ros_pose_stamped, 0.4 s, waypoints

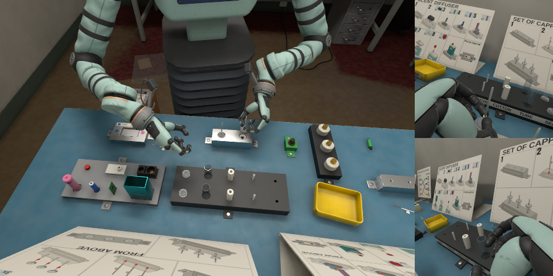R 450 -99 108, -8 82 -56, 100 10 1, 18, tips 13 18 91, 14 61 91, 5 37 63. L 405 53 77, 32 -77 -55, -92 -38 0, 0, tips 14 -31 90, 16 -46 92, 6 -36 60. Camera 818 -95 618, -59 7 -81, 12 99 -1
right_pose: {position: {x: 0.4498, y: -0.0986, z: 0.1083}, orientation: {x: -0.592, y: -0.655, z: -0.317, w: 0.346}}
right_gripper: {position: 0.0184}
right_thumb: {thumb_x: 0.0134, thumb_y: 0.0178, thumb_z: 0.0905}
right_index: {index_x: 0.0139, index_y: 0.0611, index_z: 0.0910}
right_middle: {middle_x: 0.0053, middle_y: 0.0365, middle_z: 0.0627}
left_pose: {position: {x: 0.4046, y: 0.0530, z: 0.0766}, orientation: {x: 0.731, y: -0.490, z: 0.395, w: 0.264}}
left_gripper: {position: 0.0000}
left_thumb: {thumb_x: 0.0143, thumb_y: -0.0309, thumb_z: 0.0903}
left_index: {index_x: 0.0155, index_y: -0.0459, index_z: 0.0922}
left_middle: {middle_x: 0.0057, middle_y: -0.0365, middle_z: 0.0605}

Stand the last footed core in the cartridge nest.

right_pose: {position: {x: 0.4497, y: -0.0988, z: 0.1083}, orientation: {x: -0.592, y: -0.655, z: -0.317, w: 0.346}}
right_thumb: {thumb_x: 0.0135, thumb_y: 0.0183, thumb_z: 0.0911}
right_index: {index_x: 0.0139, index_y: 0.0612, index_z: 0.0911}
right_middle: {middle_x: 0.0052, middle_y: 0.0358, middle_z: 0.0625}
left_pose: {position: {x: 0.4055, y: 0.0530, z: 0.0747}, orientation: {x: 0.723, y: -0.501, z: 0.408, w: 0.243}}
left_thumb: {thumb_x: 0.0142, thumb_y: -0.0312, thumb_z: 0.0902}
left_index: {index_x: 0.0156, index_y: -0.0449, index_z: 0.0918}
left_middle: {middle_x: 0.0056, middle_y: -0.0366, middle_z: 0.0607}
